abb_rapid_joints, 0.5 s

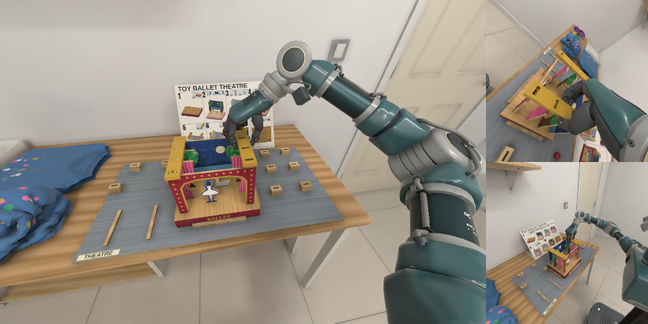R joints 95 55 -70 94 116 -80 -41, 528 -149 221, 10 3 -99, 13 99 4, 29, tips 16 23 124, 24 67 126, 6 68 125, -10 43 56, -22 42 51. Torso joints 541. Base. Head -17 40. Camera 135 -29 492, 74 -22 -64, -29 -96 0
MoveAbsJ [94.7,54.6,-70.1,93.8,116.2,-80.0,-40.8], vmax, fine, tool0;
g_MoveTo 29.2;
Set_thumb [15.7,23.4,124.3];
Set_index [24.2,67.2,125.9];
Set_middle [6.3,68.0,125.0];
Set_ring [-10.4,43.1,56.0];
Set_little [-21.9,41.6,50.8];
Set_torso [540.8];
Set_base [0.0,0.0,0.0];
Set_head [-16.9,39.6];

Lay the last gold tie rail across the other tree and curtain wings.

MoveAbsJ [93.5,55.2,-70.3,94.6,115.6,-78.9,-41.2], vmax, fine, tool0;
g_MoveTo 14.3;
Set_thumb [17.9,38.4,121.4];
Set_index [22.9,58.8,123.7];
Set_middle [6.0,63.2,123.5];
Set_ring [-10.8,42.7,55.6];
Set_little [-21.4,41.5,50.8];
Set_base [0.0,-0.1,0.0];
Set_head [-16.9,39.7];
